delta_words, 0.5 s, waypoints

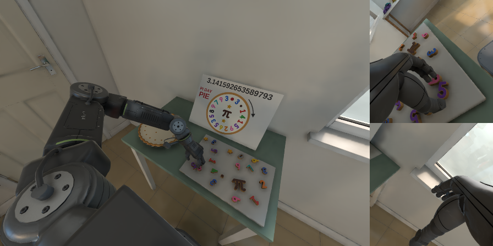R 527 255 124, 0 100 0, 57 0 82, 81, tips 13 -10 103, 18 89 104, 3 90 105, -11 90 102, -24 88 86. L 38 535 303, -1 100 0, -84 -1 55, 40, tips 12 -13 105, 20 -66 106, 5 -66 105, -8 -33 56, -18 -33 50. Base. Camera 583, 0 69 72, 100 0 0

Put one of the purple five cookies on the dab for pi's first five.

R right 0 L left 2 down 2 away 1 ccw 39 open 1t500500500i500500500m500500500r500500500l500500500 B500500500
